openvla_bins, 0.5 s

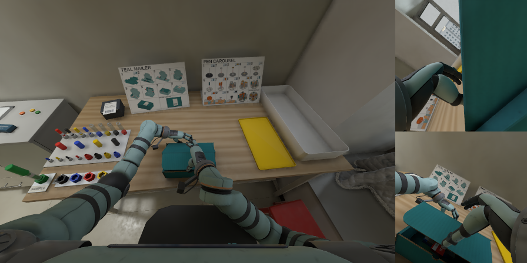R -35 94 504, -39 27 88, -1 -96 29, 81, tips 13 -10 103, 18 89 104, 4 89 106. L -61 59 720, 47 50 73, -88 28 37, 36, tips 13 -15 104, 18 -63 106, 4 -64 105. Base. Head 0 49. Camera 664, 0 -62 -78

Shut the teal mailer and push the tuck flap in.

127 115 143 97 135 124 255 128 128 128 128 128 128 128 128 128 128 128 128 128 128 128 112 128 128 128 128 128 128 128 128 128 128 128 128 128 128
